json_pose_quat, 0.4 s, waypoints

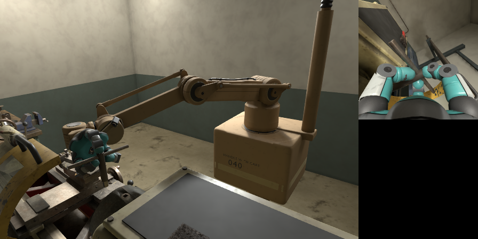R 798 -89 1361, 19 98 6, 84 -20 50, 17, tips 0 -18 108, 17 10 111, -16 9 111. Camera 1040 385 1623, -70 -63 -34, -65 76 -5
{"arm": {"position": [0.798, -0.089, 1.361], "rotation": [0.299, -0.399, -0.559, -0.662], "gripper": 0.017, "thumb": [0.000, -0.018, 0.108], "index": [0.017, 0.010, 0.111], "middle": [-0.016, 0.009, 0.111]}}

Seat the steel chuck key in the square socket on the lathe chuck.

{"arm": {"position": [0.798, -0.089, 1.349], "gripper": 0.002, "thumb": [0.000, -0.011, 0.103], "index": [0.002, 0.001, 0.095], "middle": [-0.002, 0.003, 0.097]}}
